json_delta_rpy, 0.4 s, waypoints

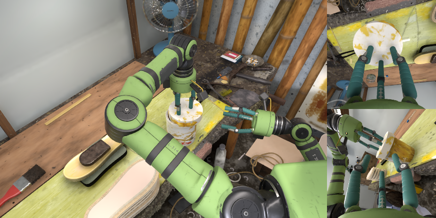R 424 132 140, 34 94 3, 81 -27 -53, 58. L 473 275 157, 0 0 -100, -87 50 0, 46. Camera -149 359 754, 72 -2 -70, -7 -100 -5

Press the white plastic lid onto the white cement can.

{"right": {"position": {"x": -2.7, "y": -7.4, "z": 2.9}, "rotation": {"roll": 0.0, "pitch": 0.0, "yaw": 0.2}}, "left": {"position": {"x": 2.9, "y": 12.2, "z": -4.0}, "rotation": {"roll": 0.0, "pitch": 0.2, "yaw": 0.0}}}
